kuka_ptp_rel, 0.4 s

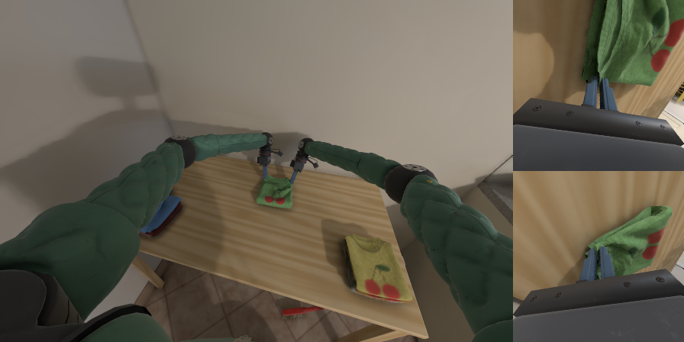R joints 75 11 -98 49 -68 84 -52, 903 10 841, -42 22 -88, -90 1 44, 8. L joints 74 22 -96 53 105 -90 -59, 905 166 838, -44 -12 -89, -90 1 44, 7. Torso joints 788. Base. Camera 152 23 1554, 73 19 -66, 25 -97 0

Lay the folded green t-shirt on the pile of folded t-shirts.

R: PTP_REL {A1 0.09, A2 -0.34, A3 0.11, A4 -0.89, A5 0.12, A6 0.42, A7 -0.41}
R: GRIP(21.4)
L: PTP_REL {A1 0.15, A2 -0.28, A3 0.19, A4 -0.59, A5 -0.18, A6 -0.05, A7 -0.28}
L: GRIP(22.0)
